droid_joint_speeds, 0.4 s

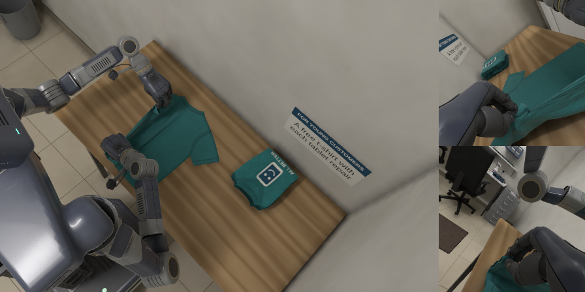R joints 64 30 -113 108 68 -49 -49, 286 69 863, 0 36 -93, 0 93 36, 0, tips 18 49 121, 23 58 126, 5 53 124, -13 49 122, -27 51 109. L joints 21 42 -34 66 69 -90 -72, 525 79 895, -1 -19 -98, -4 98 -18, 0, tips 14 -57 117, 23 -51 124, 3 -57 125, -13 -51 122, -28 -53 109. Torso joints 612. Base. Camera 100 -472 2163, 34 20 -92, 69 -71 10

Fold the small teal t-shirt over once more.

[-0.02, -0.01, 0.01, 0.00, -0.02, 0.00, 0.02, 1.00, 0.000, 0.000, 0.000, 0.000, 0.000, 0.000, 0.000, 0.000, 0.000, 0.000, 0.000, 0.000, 0.000, 0.000, 0.000, 0.29, 0.18, -0.62, 0.00, 0.41, 0.25, 0.06, 1.00, 0.000, 0.000, 0.000, 0.000, 0.000, 0.000, 0.000, 0.000, 0.000, 0.000, 0.000, 0.000, 0.000, 0.000, 0.000, -0.001, 0.000, 0.000, 0.000]
